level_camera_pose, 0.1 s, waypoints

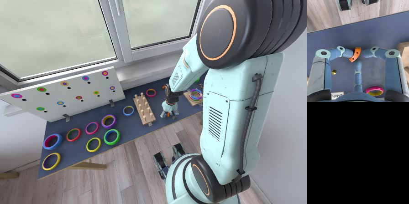R 100 635 328, 0 100 -1, -95 0 31, 26, tips 0 -21 132, 18 10 133, -18 11 132. Base. Camera 640, 0 83 56, 100 0 0
R525659332500600499405500531026t500500500i500500500m500500500 B500500500

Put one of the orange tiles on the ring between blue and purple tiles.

R525660332500600500405500531025t500503500i498498500m502499500 B500501500
